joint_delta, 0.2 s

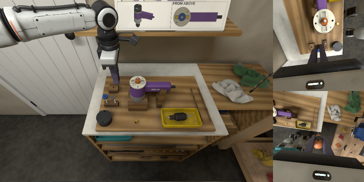R joints 127 64 -96 96 110 -115 -145, 403 -373 391, 0 0 -100, 0 -100 0, 33. L joints 95 21 -99 80 96 -84 -32, 520 89 161, 1 0 -100, -100 1 -1, 10. Torso joints 400. Base. Head 0 52. Camera 145 0 562, 62 0 -79, 0 -100 0

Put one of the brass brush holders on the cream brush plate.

R500500500499500500500468 L546477519491540457513496 B500500500 E500499
